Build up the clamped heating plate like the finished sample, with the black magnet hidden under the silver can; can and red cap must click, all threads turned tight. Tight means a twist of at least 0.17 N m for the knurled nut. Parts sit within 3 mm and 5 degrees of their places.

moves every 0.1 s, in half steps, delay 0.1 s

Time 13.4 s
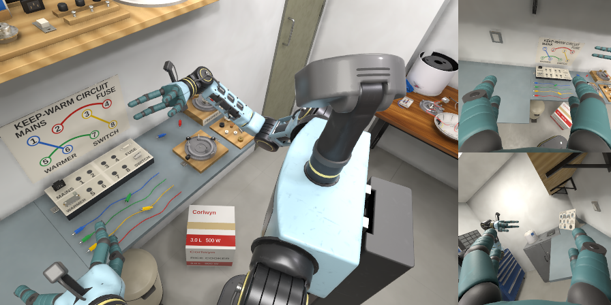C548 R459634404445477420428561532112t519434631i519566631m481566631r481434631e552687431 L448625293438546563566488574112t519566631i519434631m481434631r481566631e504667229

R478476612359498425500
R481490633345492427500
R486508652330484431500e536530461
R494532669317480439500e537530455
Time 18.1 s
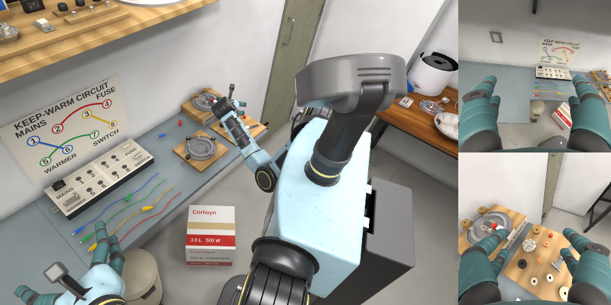C548 R519714503520558579597500476078t519454631i519548631m481548631r481452631e551698399 L448625293438546563566488574112t519566631i519434631m481434631r481566631e504667229

R477518505t500512500i500489500m500489500r500511500
R479520503t500512500i500489500m500489500r500511500
R481524503t500512500i500489500m500488500r500512500
R483524504t500507500i500488500m500488500r500512500
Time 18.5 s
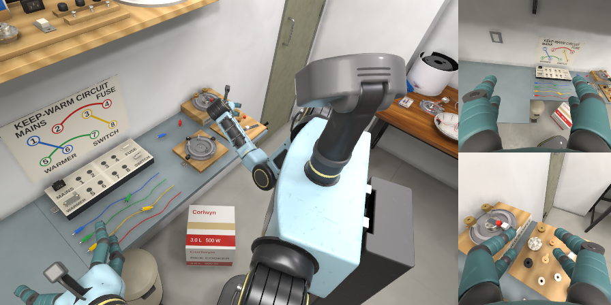C548 R515717503520558579597500476052t519468631i519536631m481536631r481464631e549697400 L448625293438546563566488574112t519566631i519434631m481434631r481566631e504667229

R485526504t500505500i500493500m500494500r500507500
R488528502t500503500i500494500m500494500r500506500
R492530501t500505499i500494499m500494499r500506499
R494530501t500513496i500481494m500480494r500520494
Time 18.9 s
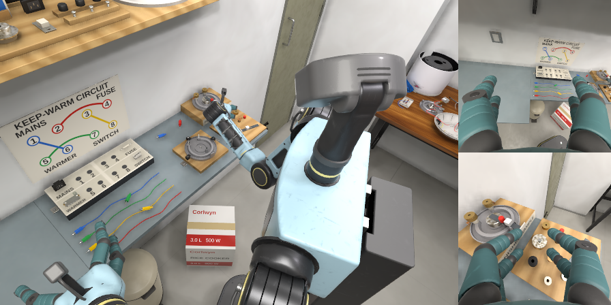C548 R512721504520558579597500476036t519475631i519527632m481527632r481473631e548697401 L448625293438546563566488574112t519566631i519434631m481434631r481566631e504667229

R496532501t500505499i500491498m500491498r500509498
R498532502t500497501i500502501m500502501r500498501
R500532500t500493502
R502532500m500508502r500492502
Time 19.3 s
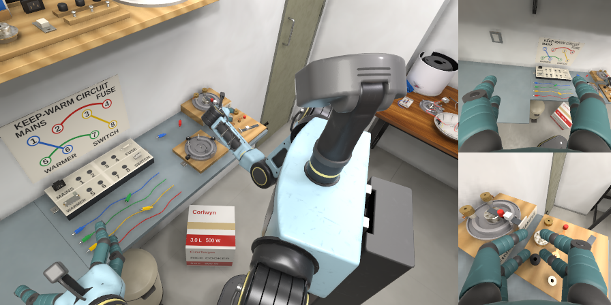C548 R511726504520558579597500476023t519479630i519519630m481518630r481482630e548697401 L448625293438546563566488574112t519566631i519434631m481434631r481566631e504667229

R502530500
R502522500
Ri500501500
hold
